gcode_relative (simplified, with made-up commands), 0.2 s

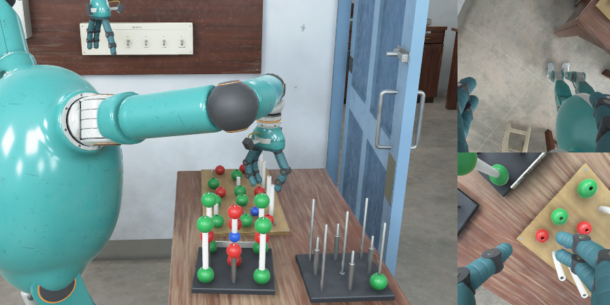R 387 -361 137, 0 -1 -100, -18 98 -1, 50, tips 0 -34 146, 12 33 147, -12 33 147. L 294 326 389, 0 0 -100, 0 -100 0, 126, tips 0 75 145, 12 -74 147, -12 -74 147. Base. Camera -439 -1275 657, 58 74 -34, 79 -61 1

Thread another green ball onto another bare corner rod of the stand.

T1 G91 G1 X-3.0 Y44.8 Z-17.4 A0.0 B0.0 C0.0 S50.0
